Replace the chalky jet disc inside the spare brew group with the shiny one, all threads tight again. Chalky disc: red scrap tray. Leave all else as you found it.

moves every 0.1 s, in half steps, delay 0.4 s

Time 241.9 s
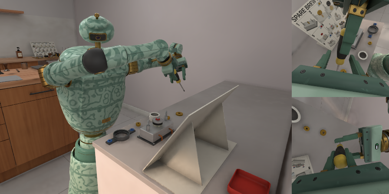C518 R541545484550567554506435576029e455518412 L544553484498570428414535536058e537538591

L502450554504500500500
R493496489501508508500 L511466551520500498500
R481494468501520526500 L526504533544500499500
R465490439499538546500 L538532516562500499500
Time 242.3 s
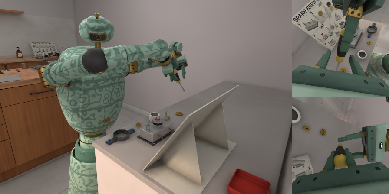C518 R541545483550567554506435576029e455518412 L545550487498570428414535537058e536538592

R453488414495556565500 L546542513572500498500
R442484404491570571500e487458513 L542540514570500497500e543448413
R437480400485578570500e478428537 L538534514562500497500
R437480400478582563500e475420549 L527524511548500497500
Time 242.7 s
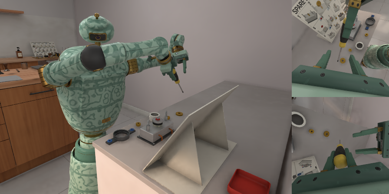C518 R538544479546574549522436574029e454515412 L549547497498583444414527543058e537537591

R439474402472584555500e480434554 L519516508534500496500
R447484417472574543500 L511508505520500498500
R462500442479552528500
R476516464486532518500
